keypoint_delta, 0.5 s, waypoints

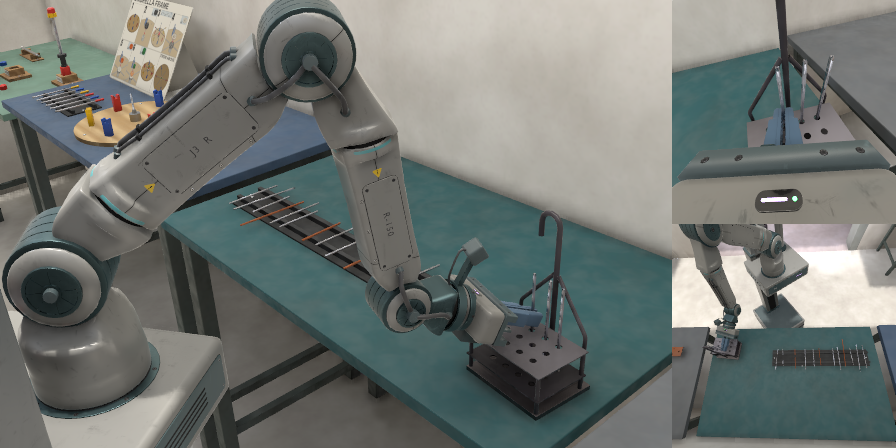R 234 625 878, 85 41 33, 36 0 -93, 3. Base. Camera 1522, -3 46 89, 100 7 0

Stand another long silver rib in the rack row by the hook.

R500500500495500514506500486 B500500500
